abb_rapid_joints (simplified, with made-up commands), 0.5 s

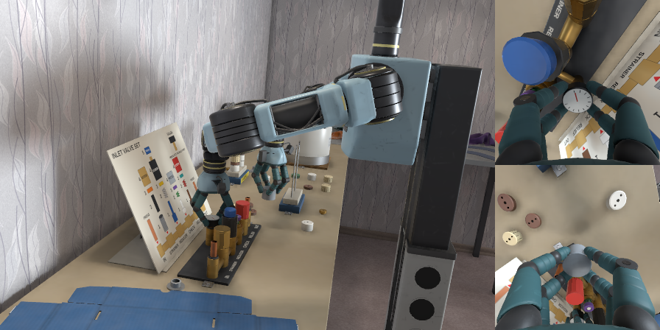R joints 58 52 -83 132 -117 89 109, 322 -143 924, 0 0 -100, -86 51 0, 17, tips 19 -17 129, 19 16 130, -19 14 130, -19 -14 130. L joints 73 24 -97 93 -107 76 102, 440 49 881, 0 -2 -100, 86 51 -1, 24, tips 20 19 129, 19 -21 130, -19 -21 130, -19 21 130. Torso joints 772. Base. Camera 112 1200 1348, 20 -95 -25, -97 -22 7
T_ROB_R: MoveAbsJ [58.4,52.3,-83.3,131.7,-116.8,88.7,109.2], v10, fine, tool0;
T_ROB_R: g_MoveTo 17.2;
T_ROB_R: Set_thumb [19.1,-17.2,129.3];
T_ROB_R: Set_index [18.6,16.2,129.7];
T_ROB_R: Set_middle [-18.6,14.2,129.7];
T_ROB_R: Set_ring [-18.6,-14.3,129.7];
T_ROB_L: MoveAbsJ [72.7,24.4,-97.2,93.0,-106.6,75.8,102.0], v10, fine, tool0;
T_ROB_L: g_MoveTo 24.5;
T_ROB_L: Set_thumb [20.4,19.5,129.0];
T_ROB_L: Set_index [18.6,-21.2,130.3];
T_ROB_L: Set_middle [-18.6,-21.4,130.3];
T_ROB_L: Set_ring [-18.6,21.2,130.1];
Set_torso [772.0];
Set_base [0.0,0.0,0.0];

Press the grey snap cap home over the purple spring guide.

T_ROB_R: MoveAbsJ [62.2,42.6,-80.5,127.1,-111.8,94.3,112.6], v80, fine, tool0;
T_ROB_R: g_MoveTo 1.7;
T_ROB_R: Set_thumb [17.1,9.0,115.7];
T_ROB_R: Set_index [23.6,-24.8,95.7];
T_ROB_R: Set_middle [-12.6,-22.8,103.7];
T_ROB_R: Set_ring [-12.6,22.7,103.7];
T_ROB_L: MoveAbsJ [73.5,24.8,-96.7,93.9,-106.0,76.8,102.4], v10, fine, tool0;
T_ROB_L: g_MoveTo 43.6;
T_ROB_L: Set_thumb [18.5,29.8,131.4];
T_ROB_L: Set_index [18.6,-29.3,131.4];
T_ROB_L: Set_middle [-18.6,-30.1,131.4];
T_ROB_L: Set_ring [-18.6,29.9,131.2];
